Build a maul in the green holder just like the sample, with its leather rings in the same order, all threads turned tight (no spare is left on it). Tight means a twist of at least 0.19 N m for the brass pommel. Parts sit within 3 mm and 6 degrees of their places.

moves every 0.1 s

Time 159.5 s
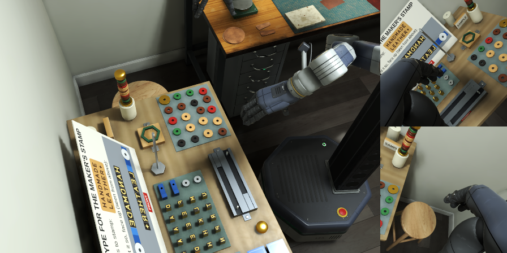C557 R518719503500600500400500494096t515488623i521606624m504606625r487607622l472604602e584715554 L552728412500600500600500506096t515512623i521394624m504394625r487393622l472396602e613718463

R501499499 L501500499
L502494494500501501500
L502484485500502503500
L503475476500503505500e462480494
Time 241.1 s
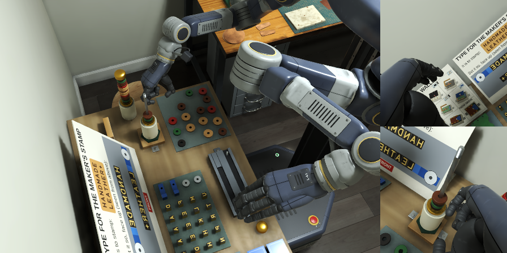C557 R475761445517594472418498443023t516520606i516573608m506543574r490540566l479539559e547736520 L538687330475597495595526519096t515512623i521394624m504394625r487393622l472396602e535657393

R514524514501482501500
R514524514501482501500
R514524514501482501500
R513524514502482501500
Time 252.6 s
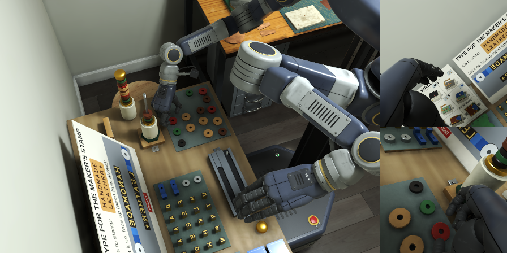C557 R484791447524596486450500413024t517520607i516574608m506544574r490540566l479538559e548738518 L538687330475597495595526519096t515512623i521394624m504394625r487393622l472396602e535657393

R501511500
R501512499
R501511500
R501507500
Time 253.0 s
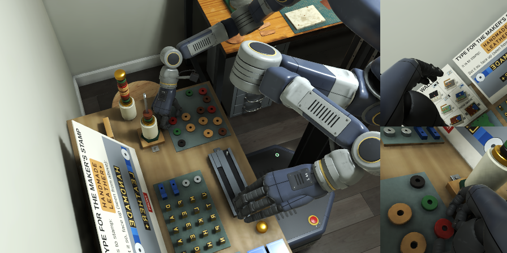C557 R484797447524596486450500413024t517520607i516574608m506544574r490540566l479538559e548738517 L538687330475597495595526519096t515512623i521394624m504394625r487393622l472396602e535657393

hold
R501500500
Rt500505500i500496500
Ri500495500
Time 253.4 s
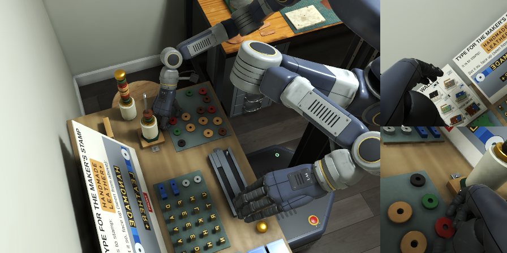C557 R483797447524596486450500413021t517522606i517572608m506544574r490540566l479538559e548738517 L538687330475597495595526519096t515512623i521394624m504394625r487393622l472396602e535657393

Rt500505500
Ri501495500
Ri501495500
Rt499498500i500499500
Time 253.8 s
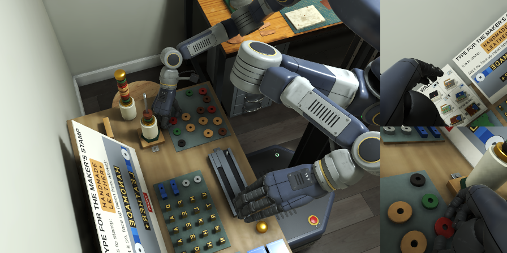C557 R484797447524596486450500413016t517524607i517567608m506544574r490540566l479538559e548738517 L538687330475597495595526519096t515512623i521394624m504394625r487393622l472396602e535657393

Rt500501499i500497498m500500499r500500499l500501499
Rt501505498i501495497m500500497r500500497l501501498
Rt501507498i501494497l501501497
Rt500505499i501495499m500500497r500500497
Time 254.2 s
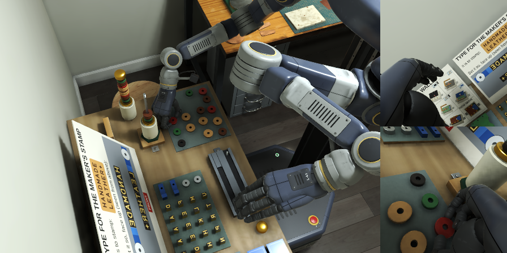C557 R483797447524596486450500413015t518525606i517567607m506544571r490540563l479540557e548738517 L538687330475597495595526519096t515512623i521394624m504394625r487393622l472396602e535657393

Rt499503499i500496499m500500497r500500497l500500498
Rm500500497r500500497l500500498
Rt500502499m500500497r500500497l500500498
R501499500m500500497r500501498l500501498
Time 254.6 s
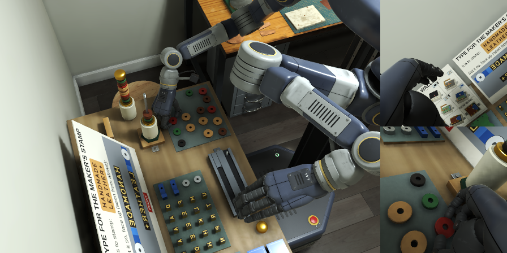C557 R484797447524596486450500413015t517525606i517567608m507544568r490540560l479540554e548738517 L538687330475597495595526519096t515512623i521394624m504394625r487393622l472396602e535657393

R501493499
R501486498
R501476495500506500500m500501499r499501499
R502467491500512500500
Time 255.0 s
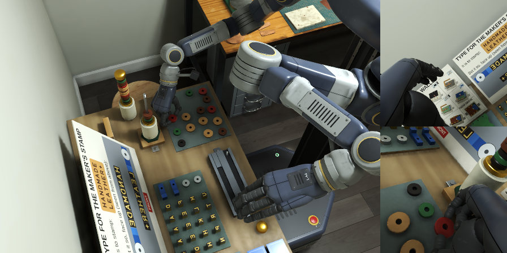C557 R483789445523596485445500416015t518525606i517567608m507544566r490542559l479541553e549738517 L538687330475597495595526519096t515512623i521394624m504394625r487393622l472396602e535657393

R503460487500515500500e508502501
R503456485500517500500t500503498i501495498m500500499r500501499l500501499e505501499
R504455484500518500500t500504498i501494498m500500498r500501498e501502496
R503455484500519500500t500505498i501493498l500501498e497503494
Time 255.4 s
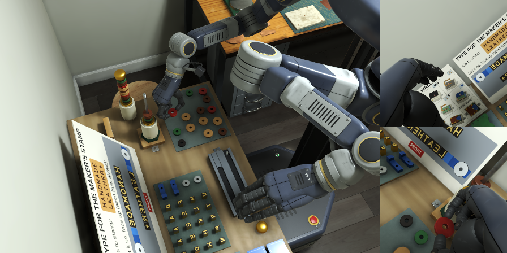C557 R484770439518596480425500433015t518525606i517567608m507545564r490542557l478542552e552739517 L538687330475597495595526519096t515512623i521394624m504394625r487393622l472396602e535657393

R503455484500519500500i501492497e490501492
R503454484500519500500t500507498e482498492
R502455486500518499500r500501499
R500457489500518499500
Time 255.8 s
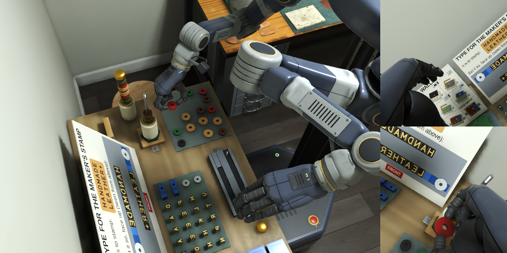C557 R485751432512596476410500457015t517525607i517567608m507545563r490543556l478542551e545739513 L538687330475597495595526519096t515512623i521394624m504394625r487393622l472396602e535657393

R493459496500519500500m500500499
R486462504500519500500
R478466512499518500500
R472471515499517500500e470480500
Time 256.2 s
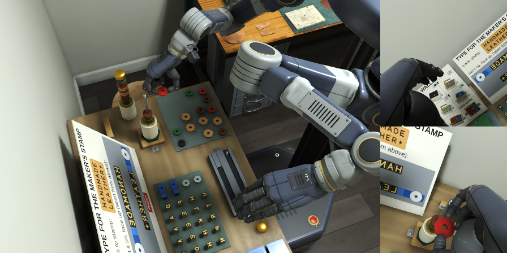C557 R476735435505596473401500484015t517525607i517567608m507545562r490543556l478542551e531733510 L538687330475597495595526519096t515512623i521394624m504394625r487393622l472396602e535657393

R470481503500511500500t500505497i501493497e470479497
R471491490t500505498i501494498
R479501487t500502499i501496499
R489507491i501495498m500500501
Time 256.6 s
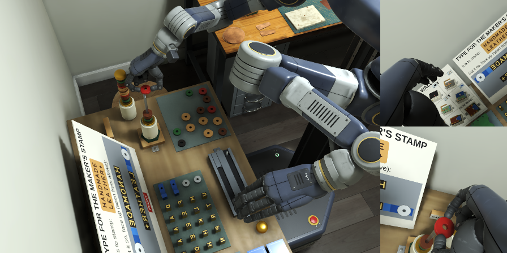C557 R465732431503596473400501490015t518525607i517567608m507545562r490543556l478542551e521726508 L538687330475597495595526519096t515512623i521394624m504394625r487393622l472396602e535657393

R497505495t499502499
R501502499i500496499r500499501l501499501
Rm500500501
Rm500500502r500499501
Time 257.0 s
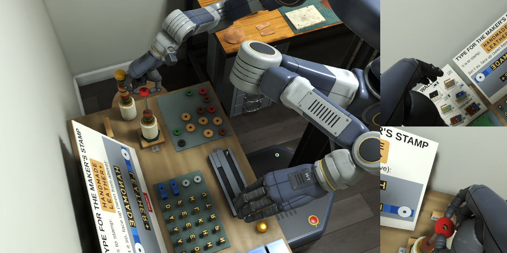C557 R465733431503596473400500490015t517526607i517568608m507545564r490542557l479541552e521727507 L538687330475597495595526519096t515512623i521394624m504394625r487393622l472396602e535657393

hold
R501501500
R501502500
R502505501
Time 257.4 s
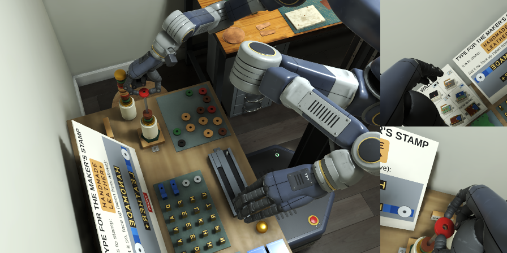C557 R465734431503596473400500490015t517526607i517568608m507545565r490542557l479541552e521727507 L538687330475597495595526519096t515512623i521394624m504394625r487393622l472396602e535657393

R502510501499501500500
R501519500496501500500
R501527501493500500500
R501535501493500500500e529519502
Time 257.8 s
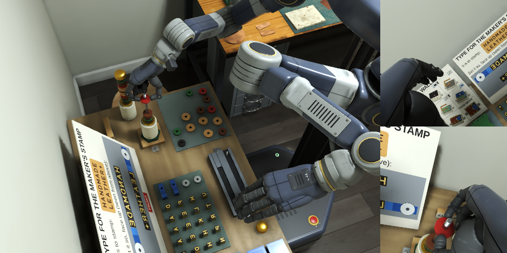C557 R465744431503594466400500491015t517526607i517568608m507545565r490542557l479541552e529733507 L538687330475597495595526519096t515512623i521394624m504394625r487393622l472396602e535657393

R501539500496500500500
R502536500498500500500i501495498r500500501l500500501
R502529500i501496498
R501516501t500501500i500499500r500500499l501500500
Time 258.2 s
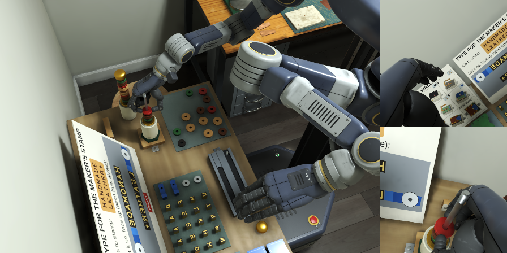C557 R465759431504593463400500491015t517526607i517568608m507545565r490542558l478541553e539739507 L538687330475597495595526519096t515512623i521394624m504394625r487393622l472396602e535657393

Rt500499500i500501500r500500499l500500499
Rt500497500i500502500
Rt500496501i500503500
R501499500t499495500i499504500
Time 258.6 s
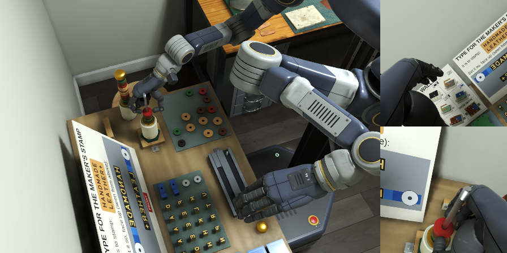C557 R465759431503593463400500491020t517522607i517571608m507545565r490542557l478541552e540740507 L538687330475597495595526519096t515512623i521394624m504394625r487393622l472396602e535657393

Ri499505500m500499504r500500502l500500502
Rm500500506r500499506l501499505
Ri500501499m500499507l500499504
hold
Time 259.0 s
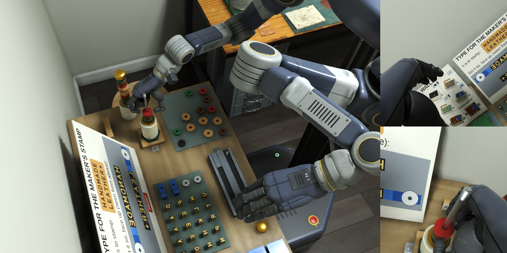C557 R465759431503593463400500491024t516519607i516574608m507544572r490541562l478540556e540740507 L538687330475597495595526519096t515512623i521394624m504394625r487393622l472396602e535657393

Rm500500503r500500502l500500502
Rr500500502
Rr500500502
Rr500500502l500500502
hold
R502498502i500501500r500499501
R503494509500497500500l501499501
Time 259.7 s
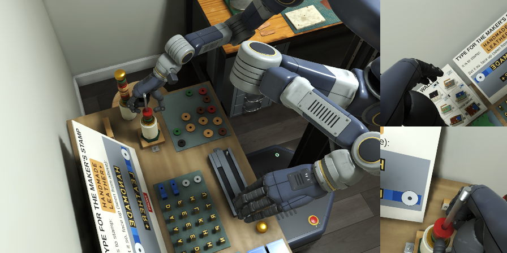C557 R465759431503593463400500491024t516519607i516574607m506544574r490541566l478540559e540740507 L538687330475597495595526519096t515512623i521394624m504394625r487393622l472396602e535657393

R504490518501494500500
R508487527501489501500e507496518
R513487532501485501500
R515492529501483501500
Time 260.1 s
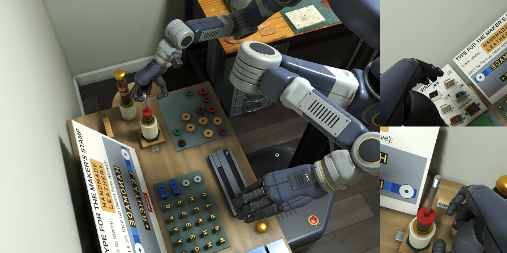C557 R468754442508594465403499476025t516519607i516575607m506544574r490540566l479539560e544739513 L538687330475597495595526519096t515512623i521394624m504394625r487393622l472396602e535657393

R517501521501481501500
R519511510501481501500
R520520501502482500500
R521525495502482500500
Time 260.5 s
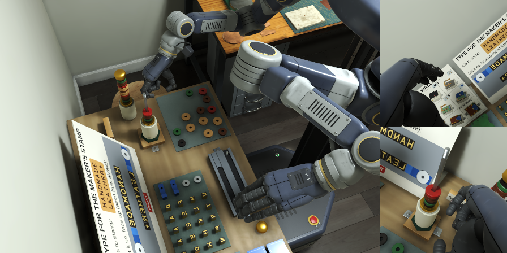C557 R476758447515594470413498450025t516519607i516575607m506544574r490540566l479539560e550739517 L538687330475597495595526519096t515512623i521394624m504394625r487393622l472396602e535657393

R522528493502482501500e511503500
R523530492501482501500e510502499
R522530492501482501500
R522530491501482501500
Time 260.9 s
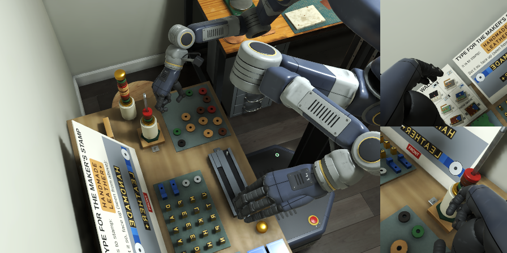C557 R485771444521595477430498428025t516519607i516575607m506544574r490540566l479539560e555741516 L538687330475597495595526519096t515512623i521394624m504394625r487393622l472396602e535657393

R522530492502482501500
R523529492502482501500
R522528492501482501500
R520527492501483501500
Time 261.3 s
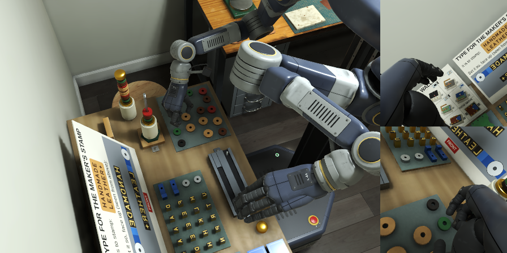C557 R495785441525596486452499412025t516519607i516575607m506544574r490540566l479539560e557742514 L538687330475597495595526519096t515512623i521394624m504394625r487393622l472396602e535657393

R518523493501486501500
R511513496501492501500
R504503499
hold
